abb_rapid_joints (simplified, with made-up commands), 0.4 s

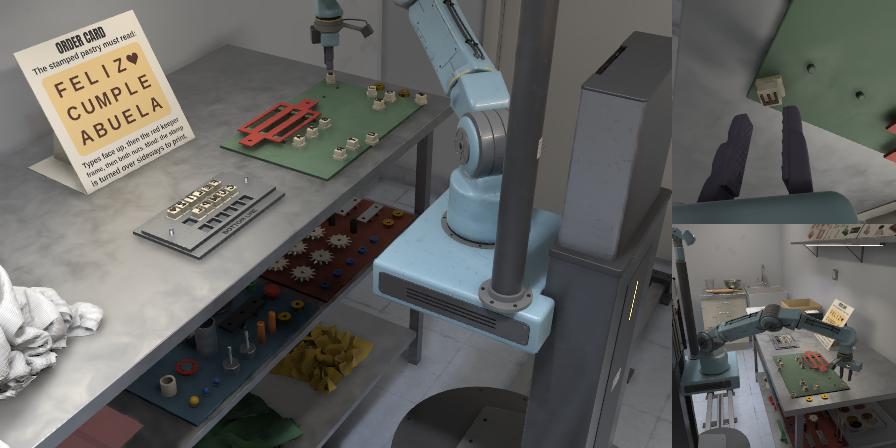R joints 44 62 31 54 -53 85 -83, 640 -352 911, -1 1 -100, -66 75 1, 27. Torso joints 502. Base. Camera -457 1304 1739, 46 -70 -55, -84 -54 -1
MoveAbsJ [43.6,61.6,31.4,53.9,-53.3,84.8,-83.2], v10, fine, tool0;
g_MoveTo 27.0;
Set_torso [502.1];
Set_base [0.0,0.0,0.0];

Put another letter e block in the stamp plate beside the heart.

MoveAbsJ [43.7,61.8,31.4,54.0,-53.2,84.6,-83.2], v10, fine, tool0;
